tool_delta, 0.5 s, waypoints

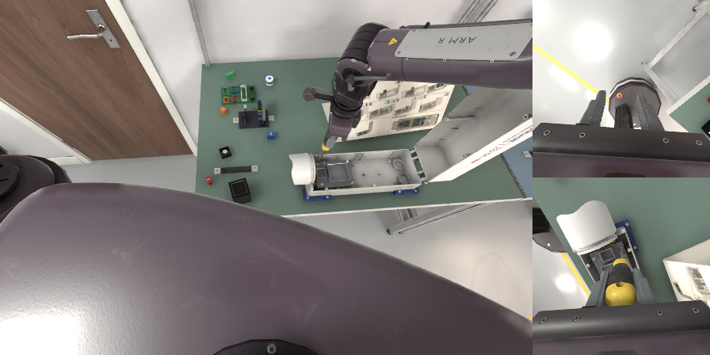R 183 553 368, 0 100 0, 21 0 98, 31. L -485 546 174, 0 100 -1, 76 0 64, 44. Base. Head 20 66. Camera 1600, 0 91 41, 100 0 0

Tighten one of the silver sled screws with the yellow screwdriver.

R500498505500500608469 L501500500499500500500 B499501500
